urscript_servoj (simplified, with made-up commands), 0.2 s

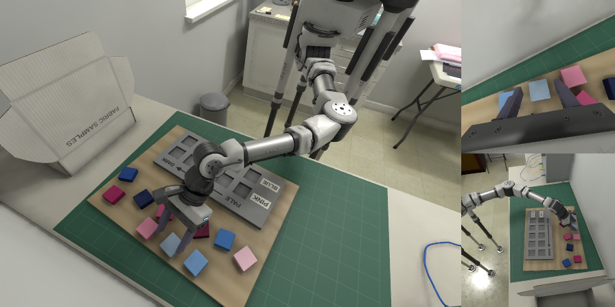R joints -45 88 88 71 115 58 -36, 1000 112 60, 63 5 -77, 6 -100 -1, 64. Torso joints 616. Base. Camera 1041 312 587, -49 -42 -76, -69 72 6
servoj([-0.7829, 1.5385, 1.5335, 1.2414, 2.0003, 1.0132, -0.6212])
rq_move(108)
set_torso([0.616])
set_base([0.000, 0.000, 0.0000])

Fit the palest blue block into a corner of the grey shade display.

servoj([-0.7774, 1.5277, 1.5391, 1.2269, 2.0057, 1.0009, -0.6164])
set_base([0.000, 0.000, 0.0002])
